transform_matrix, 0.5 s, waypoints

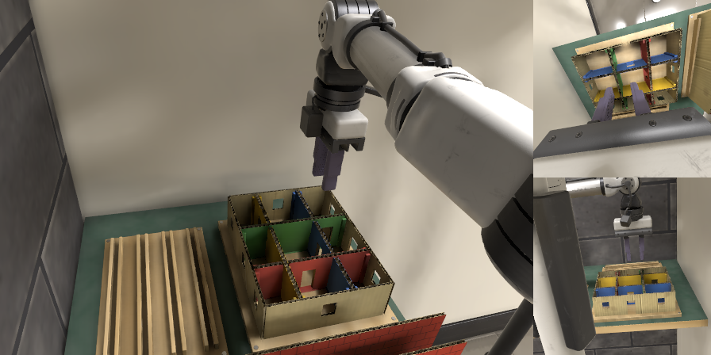R 590 -33 185, 0 -1 -100, -45 89 -1, 30. Base. Camera 595 505 521, 13 -83 -55, -98 -20 6
matrix: -0.894 -0.449 0.002 0.590 -0.449 0.894 -0.007 -0.033 0.001 -0.007 -1.000 0.185; gripper: 0.030
base: 0.000 0.000 0.000

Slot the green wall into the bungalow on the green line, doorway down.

matrix: -0.894 -0.448 -0.003 0.588 -0.448 0.894 -0.008 -0.032 0.006 -0.005 -1.000 0.187
